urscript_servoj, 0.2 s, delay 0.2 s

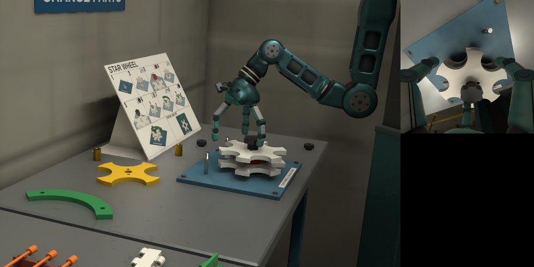R joints -48 -4 126 14 -84 161, 270 250 105, 0 0 -100, -34 -94 0, 123, tips 0 -68 152, 59 34 153, -63 37 152. Torso joints 786. Base. Camera -835 1118 485, 80 -54 -26, -54 -84 5
servoj([-0.8338, -0.0783, 2.2016, 0.2463, -1.4698, 2.8154])
rq_move(43)
set_thumb([0.000, -0.068, 0.152])
set_index([0.059, 0.034, 0.153])
set_middle([-0.063, 0.037, 0.152])
set_torso([0.786])
set_base([0.000, 0.000, 0.0000])

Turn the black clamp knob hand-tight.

servoj([-0.8470, -0.0428, 2.1671, 0.2368, -1.4657, 2.8282])
rq_move(71)
set_index([0.058, 0.034, 0.152])
set_middle([-0.053, 0.031, 0.154])
